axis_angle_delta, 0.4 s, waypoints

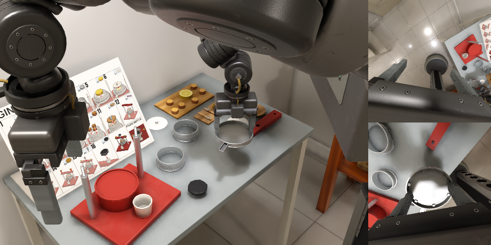R 259 -279 143, 0 1 -100, -100 -3 0, 87. L 547 283 518, 0 0 -100, 0 -100 0, 110. Base. Camera 375 672 909, 2 -79 -61, -100 -1 -2

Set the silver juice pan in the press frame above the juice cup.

right position: 5.9 4.4 5.8; rotation: -0.03 0.01 1.00 18.1; gripper: 9.2
left position: 0.0 0.1 0.0
base: 0.0 0.0 0.0
